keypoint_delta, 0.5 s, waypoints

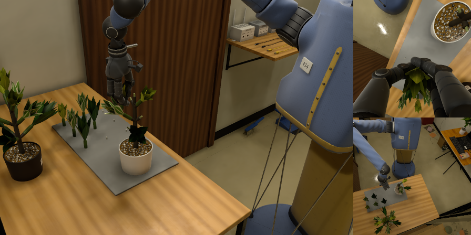R -164 583 1049, 5 99 9, -45 10 -89, 0, tips 0 -4 174, 15 6 177, -15 4 176. Base. Camera 772, 2 53 85, 100 -4 0

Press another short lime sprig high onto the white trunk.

R496572560487501502501501498t500510496i500492496m500492497
